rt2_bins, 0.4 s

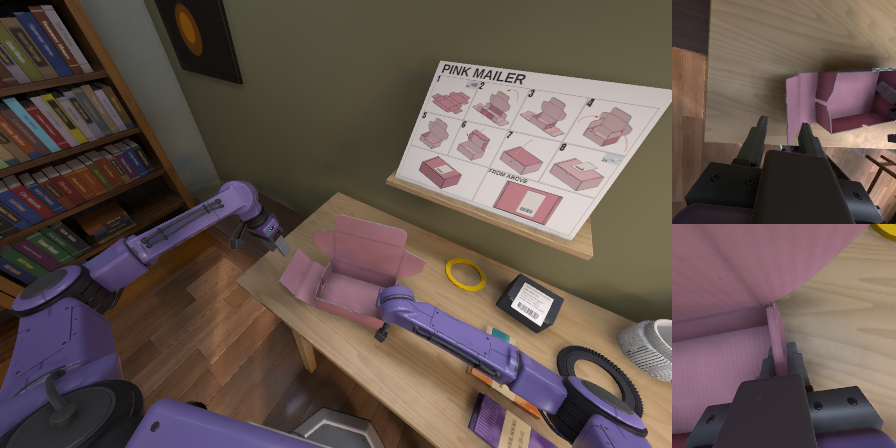R 494 -79 24, 51 -6 -86, -12 -99 0, 14. L 519 285 153, 6 -30 -95, -33 -90 27, 45. Base. Camera 126 18 706, 69 16 -71, 22 -98 0

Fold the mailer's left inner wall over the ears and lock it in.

0 128 128 128 128 128 128 227 142 140 70 42 125 158 97 128 128 128
